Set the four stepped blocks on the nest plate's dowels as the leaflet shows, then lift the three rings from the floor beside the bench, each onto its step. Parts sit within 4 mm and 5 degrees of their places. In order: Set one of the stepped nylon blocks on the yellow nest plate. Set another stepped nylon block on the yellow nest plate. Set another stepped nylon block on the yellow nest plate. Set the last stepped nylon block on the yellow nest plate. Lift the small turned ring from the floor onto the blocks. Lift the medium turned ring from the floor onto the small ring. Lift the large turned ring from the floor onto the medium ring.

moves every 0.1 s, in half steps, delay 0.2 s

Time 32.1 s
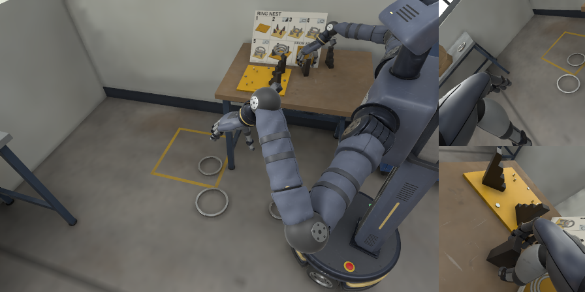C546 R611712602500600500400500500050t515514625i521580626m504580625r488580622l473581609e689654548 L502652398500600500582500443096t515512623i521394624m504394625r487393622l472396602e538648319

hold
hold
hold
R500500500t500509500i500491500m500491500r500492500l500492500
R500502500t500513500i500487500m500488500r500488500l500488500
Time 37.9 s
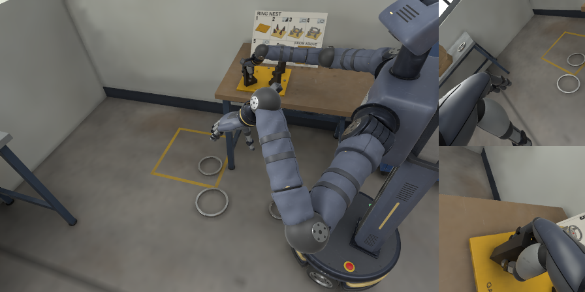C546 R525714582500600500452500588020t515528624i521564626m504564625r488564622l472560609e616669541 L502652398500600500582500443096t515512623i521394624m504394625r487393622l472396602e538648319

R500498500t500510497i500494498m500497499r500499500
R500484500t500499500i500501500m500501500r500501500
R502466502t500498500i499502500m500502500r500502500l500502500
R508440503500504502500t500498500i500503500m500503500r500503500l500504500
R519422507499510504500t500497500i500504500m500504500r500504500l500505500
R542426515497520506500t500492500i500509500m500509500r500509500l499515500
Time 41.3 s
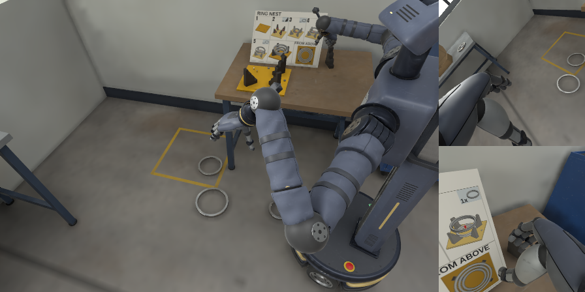C546 R632688620482587546594500535050t515514624i521579625m504579625r488580622l472582610e687654549 L502652398500600500582500443096t515512623i521394624m504394625r487393622l472396602e538648319

R556512519508528501500
R536518514504518501500
R519522507502510498500
R506516501
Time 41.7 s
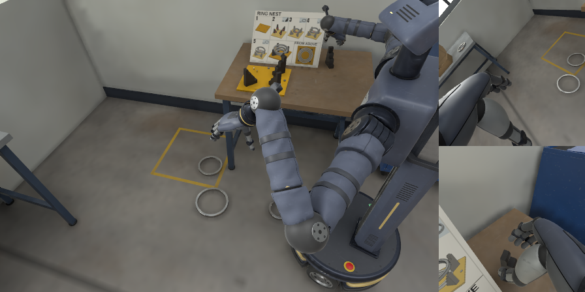C546 R649689625495582556600501509050t515514624i521579625m504579625r488580622l472582610e690653549 L502652398500600500582500443096t515512623i521394624m504394625r487393622l472396602e538648319

hold
R500500500
hold
R500504500
R498518500
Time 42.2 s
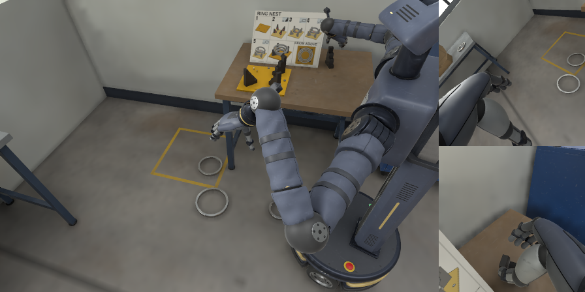C546 R652692626498582557600500504050t515514624i521579625m504579625r488580622l472582610e689654548 L502652398500600500582500443096t515512623i521394624m504394625r487393622l472396602e538648319

R498534500
R500556500
R500572500
R500578500500498502500
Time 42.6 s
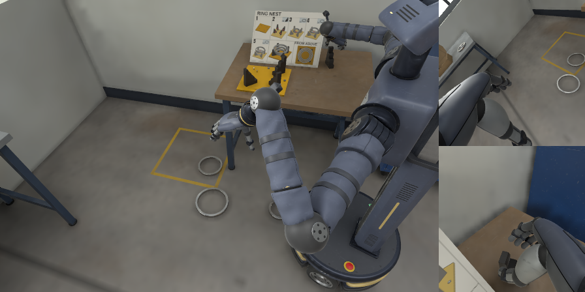C546 R651696626498582557600500504050t515514624i521579625m504579625r488580622l472582610e689655548 L502652398500600500582500443096t515512623i521394624m504394625r487393622l472396602e538648319

R500574500
R500558498500500500500
R498538498
R500518500
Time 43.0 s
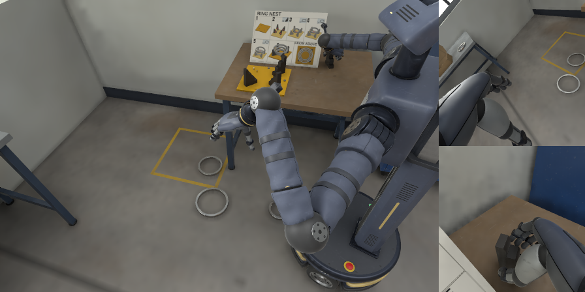C546 R651714626497582557600500505050t515514624i521579625m504579625r488580622l472582610e688660548 L502652398500600500582500443096t515512623i521394624m504394625r487393622l472396602e538648319

hold
hold
hold
R500500500t500509500i500492500m500492500r500491500l500493500
R500502500t500513500i500488500m500488500r500488500l500490500
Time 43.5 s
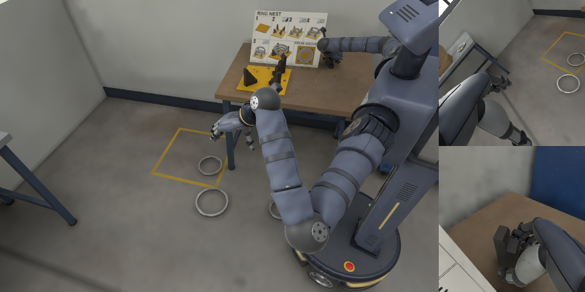C546 R651717626497582557600500505050t515514624i521579625m504579625r488580622l472582610e687663548 L502652398500600500582500443096t515512623i521394624m504394625r487393622l472396602e538648319

Rt500512500i500488500m500488500r500488500l500490499
Rt500511500i500488500m500488500r500488500l500490499
Rt500502500i500498500m500499500r500494500l500493500
Rt501512496i500494498m500498498l500495500
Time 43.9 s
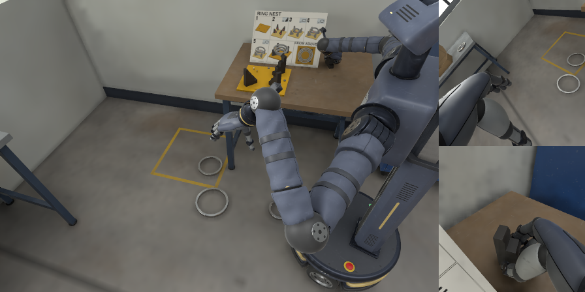C546 R651718626497582557600500505026t515526624i521567625m504567625r488568622l472571609e687663548 L502652398500600500582500443096t515512623i521394624m504394625r487393622l472396602e538648319

Rt503526490i499489496m500496497r500497499
R500498500t504533485i499484493m500492496r500495498
R500482500t503530487i499483494r501494498
R500462500t502530487i500479493m501489497r501494498l500497500
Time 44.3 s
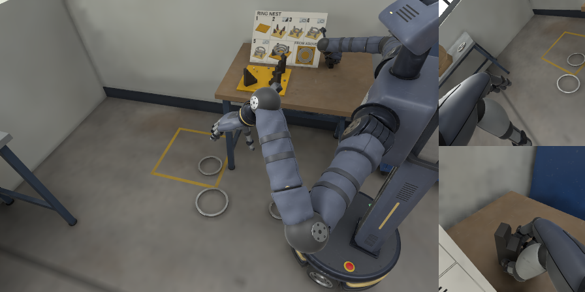C546 R651718626497582557600500505020t516530623i521566625m504566625r487565622l472565609e687663548 L502652398500600500582500443096t515512623i521394624m504394625r487393622l472396602e538648319

R500440500i500478493
R500422498
R500408500t500530487
R500402500
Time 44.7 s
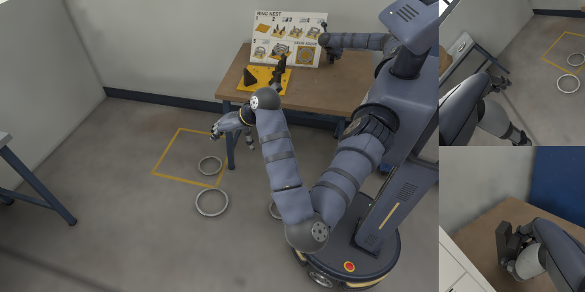C546 R651708626497582557600500505019t517531623i521566625m504565625r488563622l472562609e688660548 L502652398500600500582500443096t515512623i521394624m504394625r487393622l472396602e538648319

R500410500
R502422500
R502442500t499529488i499481493m500491496
R500462500
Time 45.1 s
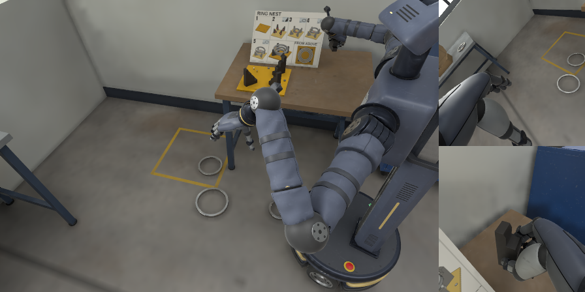C546 R651690626497582557600500505019t517531623i521566625m504565625r488563622l472562609e689654548 L502652398500600500582500443096t515512623i521394624m504394625r487393622l472396602e538648319

R498482500
Rt499528489
hold
hold
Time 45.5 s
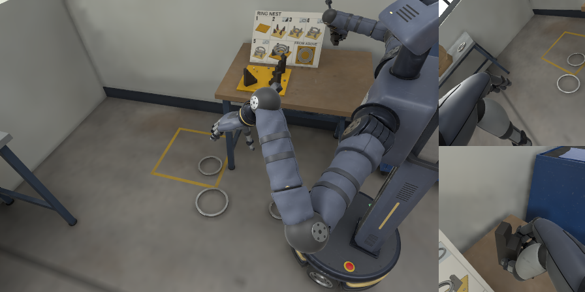C546 R651681626497582557600500505020t516530624i521566625m504565625r488563622l472562609e689653549 L502652398500600500582500443096t515512623i521394624m504394625r487393622l472396602e538648319

B496500500
B484500500
B468500500
B455500500
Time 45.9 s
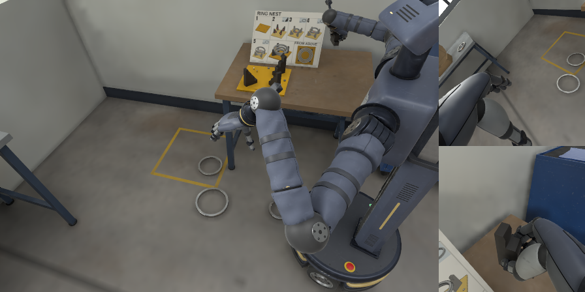C546 R652682626497582557600500505020t516530624i521565625m504564625r488563622l472562609e690653548 L502653398500600500582500443096t515512623i521394624m504394625r487393622l472396602e539648319

B451500499
B454500499
B465500500
R495502503 B481500500
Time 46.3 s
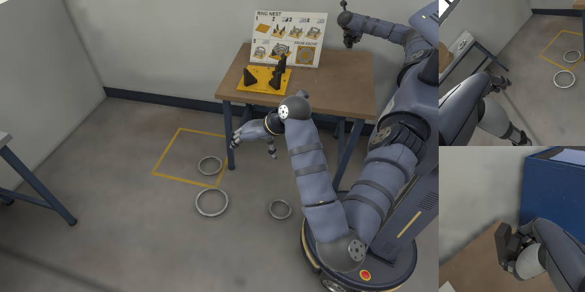C546 R669681615497582557600500505020t516530624i521565625m504564625r488563622l472562609e704653539 L519652386500600500582500443096t515512623i521394624m504394625r487393622l472396602e553648309

B500500506
B518500521
R490502502 L491504503 B534501540
Re498496502 L492504499 B544502552
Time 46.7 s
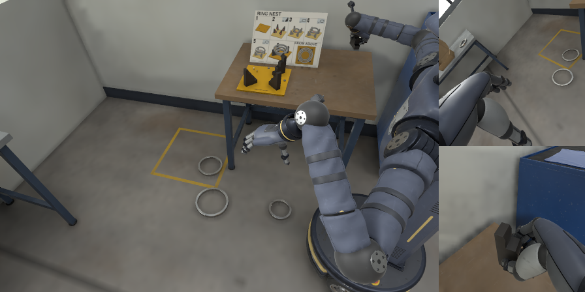C546 R671681612496582557600501506020t516530624i521565625m504564625r488563622l472562609e711652534 L524652382500600500583501444096t515512623i521394624m504394625r487393622l472396602e561648303

R490500498 B546502553
B539502544
Rt499529488i500483494m501492497 B525501529
R510496500 B509500513
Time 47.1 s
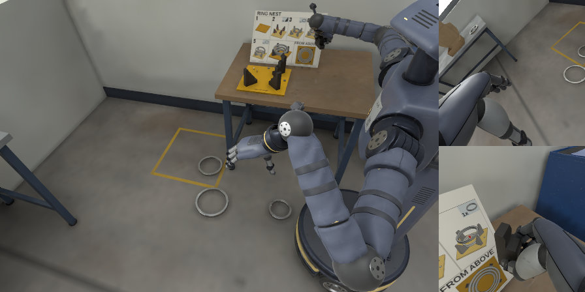C546 R622682620488582556598500521020t516530624i521565625m504564625r488563622l472562609e677652548 L511653371500600500590500457096t515512623i521394624m504394625r487393622l472396602e560649299

R514494500 L510494500 B500500514
B499500531
R496498497 B500500549
L492506497 B500500557
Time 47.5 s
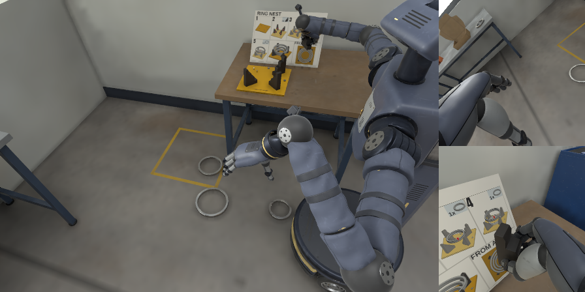C546 R608681621484582555596500527020t515530624i522565625m504564625r488564622l472562609e663652553 L512652365500600500593500463096t515512623i521394624m504394625r487393622l472396602e563648296

B500500556
B500500547
B500500531
B500500513
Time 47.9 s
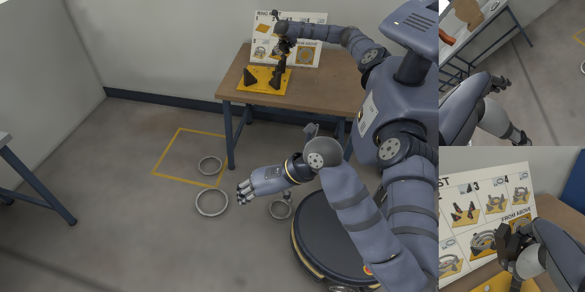C546 R573681612476582552591500542020t515530624i522565625m504564625r488564622l472562609e640652554 L520653344500600500598500479096t515512623i521394624m504394625r487393622l472396602e582649286

R504500503 L497500504
R504500501
hold
hold
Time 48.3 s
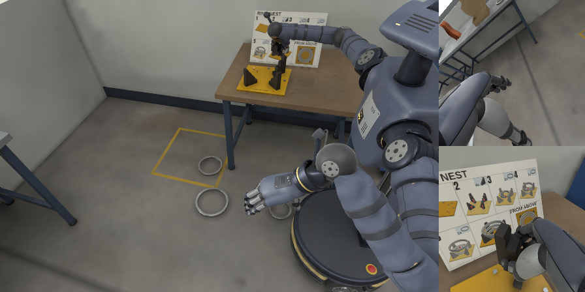C546 R566682609474582551589500546020t515530624i522565625m504564625r488564622l472562609e632652554 L523652340500600500598500482096t515512623i521394624m504394625r487393622l472396602e590648282

hold
hold
hold
hold
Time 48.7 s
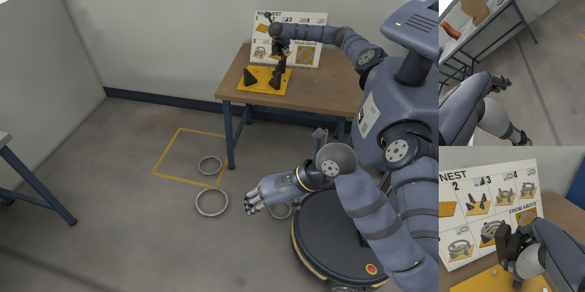C546 R566682609474582551589500546020t515530624i522565625m504564625r488564622l472562609e633652554 L523652340500600500598500482096t515512623i521394624m504394625r487393622l472396602e590647282

hold
R490506502
R476516508
R462530512
R451536517
R440544519
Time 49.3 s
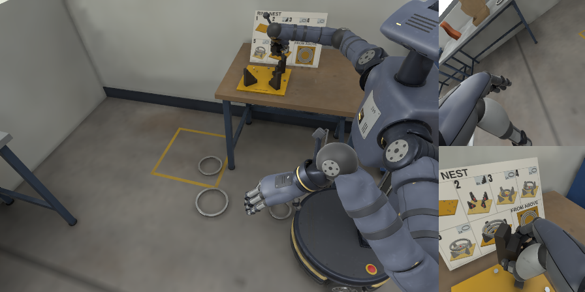C546 R565683610474582551589500546020t515530624i522565625m504564625r488564622l472562609e630654554 L523652340500600500598500482096t515512623i521394624m504394625r487393622l472396602e590647282

R434550522502502500500
R432554524
R436554522
R447550518
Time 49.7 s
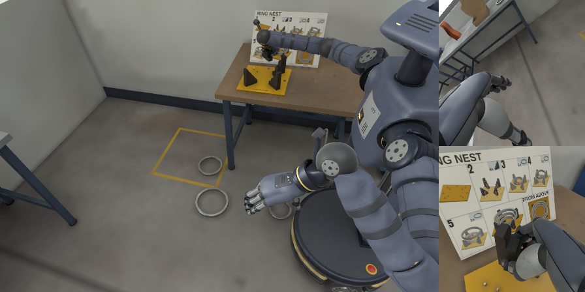C546 R552693615474582551589500545020t515530624i522565625m504564625r488564622l472562609e615663550 L523652340500600500598500482096t515512623i521394624m504394625r487393622l472396602e590647282

R460546512
R477536507
R491528503
R500514502500502500500
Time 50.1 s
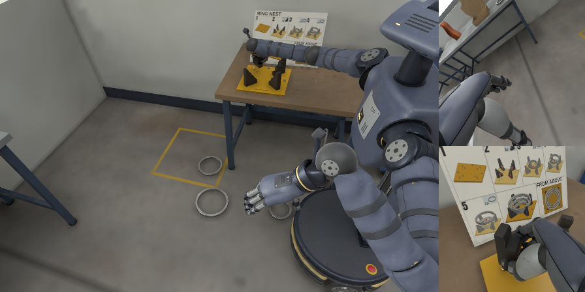C546 R540704619475582551589500545020t515530624i522565625m504564625r488564622l472562609e599667543 L523652340500600500598500482096t515512623i521394624m504394625r487393622l472396602e590647282

hold
hold
hold
R500502500500498500500
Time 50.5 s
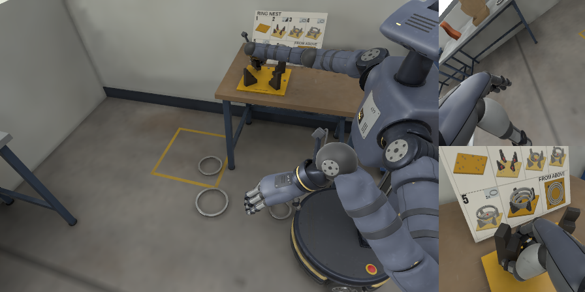C546 R539708619475582551590500544020t515530624i522565625m504564625r488564622l472562609e596668542 L523652340500600500598500482096t515512623i521394624m504394625r487393622l472396602e590647282

R498506498500494500500
R498508498500492500500
R500506498500492500500
R500506498
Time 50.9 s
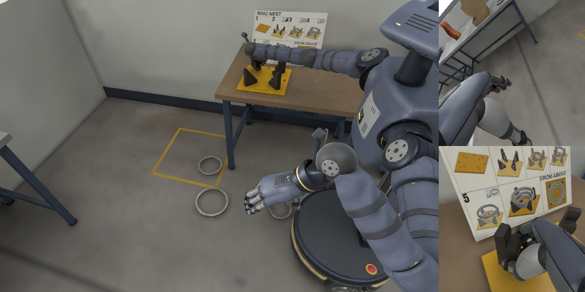C546 R538709619474582551589500545020t515530624i522565625m504564625r488564622l472562609e597668542 L523652340500600500598500482096t515512623i521394624m504394625r487393622l472396602e590647282

R500506500
R500506500
R500506500
R500506498
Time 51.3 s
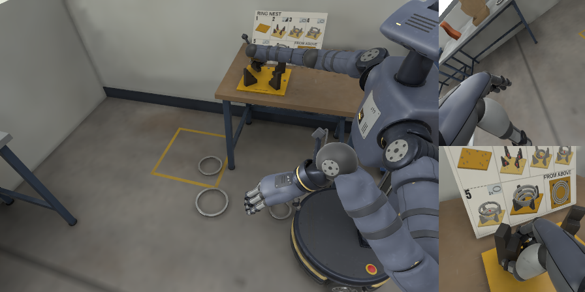C546 R538711619472582550587500549020t515530624i522565625m504564625r488564622l472562609e599669542 L523652340500600500598500482096t515512623i521394624m504394625r487393622l472396602e590647282

R500508498
R500508500
R500508500
R500508498
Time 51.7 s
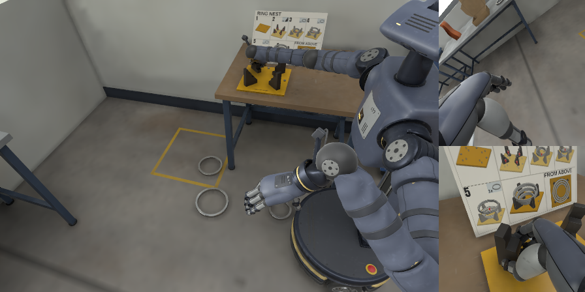C546 R538712619472582550587500549020t515530624i522565625m504564625r488564622l472562609e598670542 L523652340500600500598500482096t515512623i521394624m504394625r487393622l472396602e590647282

R500510498
R500506500
Rr501494498l501499500
R500502500
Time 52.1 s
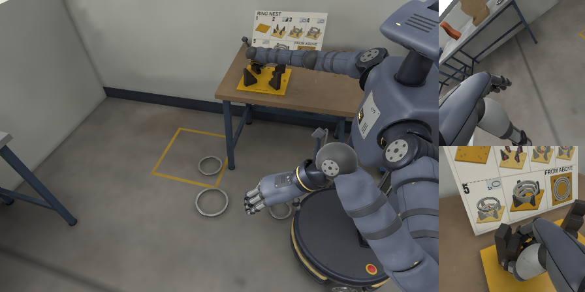C546 R538715619472582550587500549020t515530624i522565625m504565625r488564622l472562609e598671541 L523652340500600500598500482096t515512623i521394624m504394625r487393622l472396602e590647282

hold
hold
Rt499515496i499491498m500496499r500497499 L502504510500506500500t500492501i500508501m500508500r500509500l500506503
R500498500t499500500i500499500m500499500r499500500l499500500 L505508521500514502500t500489501i500512501m500512500r500512500l500509505
R500484500t500499500i500502500m500502500r500502500l500502500 L507512533500522502500t500488501i500513501m500512500r500512500
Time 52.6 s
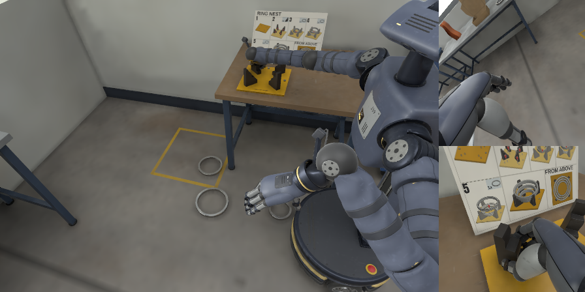C546 R538715619472582550587500549020t515530624i522565625m504564625r488564622l473562609e598671541 L523652340500600500598500482096t515512623i521395624m504394625r487393622l472396602e590647282

R500464498500498500500t500498500i500503500m500503500r500503500l500503500e512482514 L508518542502528502500t500488500i500511500m500512500r500512500l501506503
R501434496500496500500t500498500i500504500m500504500r501504500l501505500 L511520548502532502500t500488500i500511500m500512500r500512500l501509503
R502416490500492500500t500492500i500508500m500508500r500509500l500511500 L512522552502536502500t500488500i500511500m500512500r500512500l501510502
R502420474498480500500t500487500i500513500m500511500r500513500l500514501 L512522554501538504500t500488500i500511500m500512500r500512500l500511501
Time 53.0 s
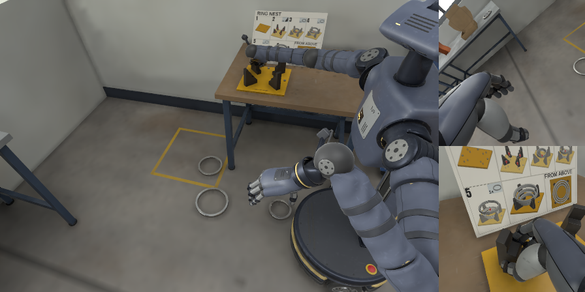C546 R538710619472582550587499550025t515527624i522567625m504567625r488566622l473564609e599669543 L525656348499600500593502465071t515496624i521411626m504410625r488410622l472406607e588650283

R504438458496470497500t500490500l500514500 L511524556504536503500t500494500i500506500m500507500r500506500l500508500
R508460451497464495500i499505500m500506500 L513522557504536503500t500492499i500504499m500502499r500505500l500507500
R506478450497462493500 L511522556504538503500t500499500i500504500m500503500r500503500l500503500
R504492450497462493500 L510524556504538503500t500497500m500504500r500503500l500504500
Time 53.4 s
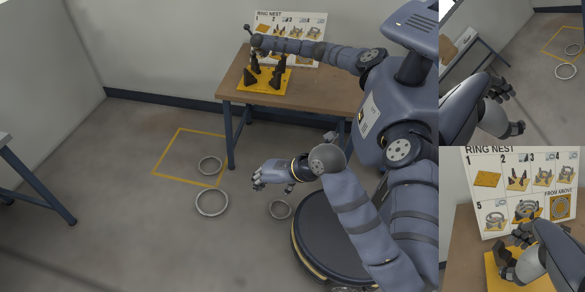C546 R538694612465583543577499563048t515515624i522580625m504578625r488579622l473580610e609664548 L528661360497600502580504440047t515484624i521423626m504423625r488422622l473419609e583656286

R504496448495462495500 L510524556502536502500t500493499i500504500m500502500r500502500
R504496448497462495500 L511524556502536502500t501478496i500511498m500505499
R504496450497462493500 L514522555504536503500t500498500i500502500m500501500
R504498450497462493500 L512524554504536501500t500506501i500497500
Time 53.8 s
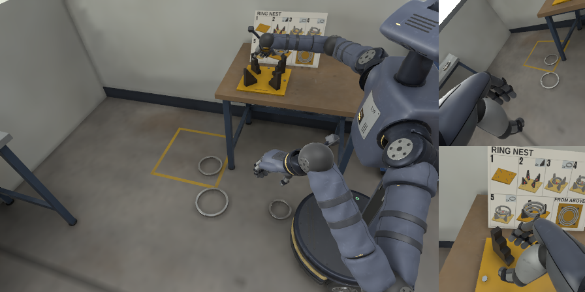C546 R539692601459585532559498581050t515514624i521580625m504580625r488580622l473582609e623660552 L530665371496600505563506422039t515480624i521426625m504425625r488425622l473423609e576663291

R504496450497462493500 L510524554504536501500
R504496450499462494500 L510522556504538501500
R504496450499462496500 L511524556504538501500
R502496450499462494500 L512524554504536501500
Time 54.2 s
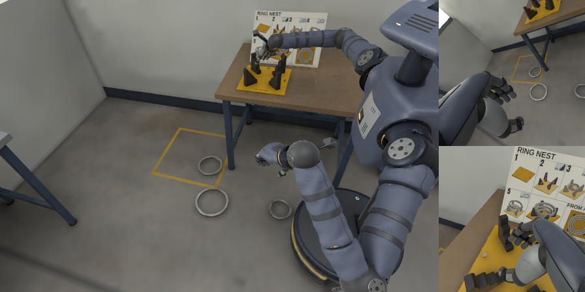C546 R540691590456588519534497594050t515514624i521580625m504580625r488580622l473582609e633653554 L532671383497600508539508408036t515478624i521427625m504427625r488425622l473424609e568671299

R502494450501462494500 L512524554504536501500
R502496450501462494500 L510526554504536501500
R504496450501462494500 L512530554504536501500
R504496448501464494500 L510532550504534501500
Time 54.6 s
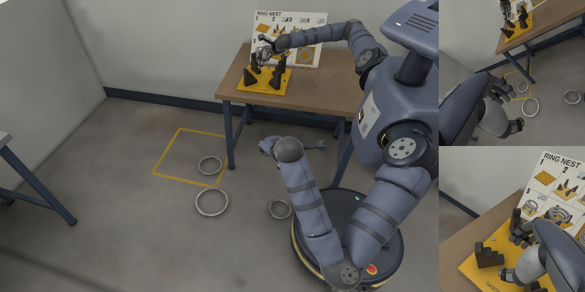C546 R540690577456590505502495600050t515514624i521580625m504580625r488580622l473582609e641644555 L535677397500599511508511401038t515480624i521426625m504427625r488425622l473424609e561678308

R502494448501464494500 L507532544504528501500
R502494450501462496500 L506530527502518500500
R502494450503462496500 L504528513500508500500
R502494448503462496500e515480494 L501518504
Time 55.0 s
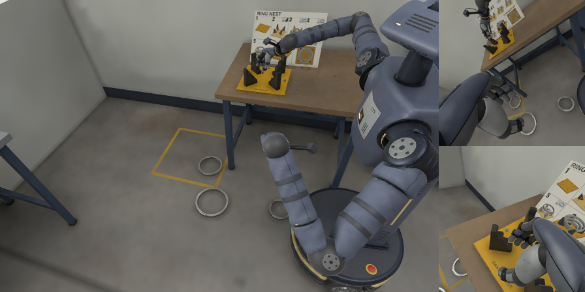C546 R541689565460592494474495596050t515514624i521580625m504580625r488580622l473582609e646637554 L537684408502599513485514402038t515480624i521426625m504427625r488425622l473424609e556683318

R502496448503462494500e513488496
R502496448505462495500
R502496448505464497500
R502496448503464496500
